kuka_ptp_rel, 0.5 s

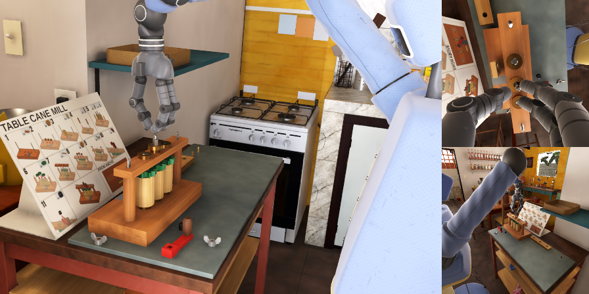R joints 137 3 -111 93 -70 49 -1, 662 159 261, -5 0 -100, -100 0 5, 12, tips 0 -18 177, 15 17 178, -15 16 178. Torso joints 509. Base. Camera -29 1018 573, 47 -82 -32, -85 -52 6

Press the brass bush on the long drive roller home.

PTP_REL {A1 -2.29, A2 0.58, A3 0.66, A4 2.33, A5 1.11, A6 -3.08, A7 2.42}
GRIP(11.9)
